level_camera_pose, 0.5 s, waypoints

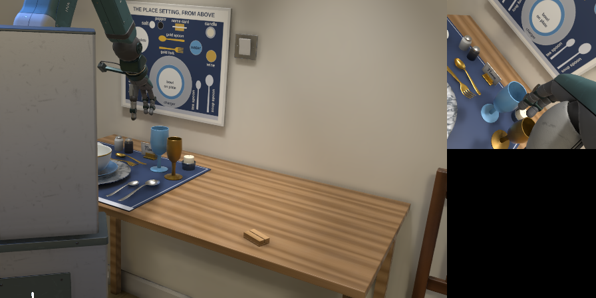R -234 345 1463, 0 100 -1, 31 1 95, 78, tips 15 0 124, 21 93 125, 4 93 126. Base. Camera 583, 2 29 96, 100 -6 0
R441586616500600499531501595078t500500500i500500500m500500500 B500500500

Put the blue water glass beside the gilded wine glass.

done
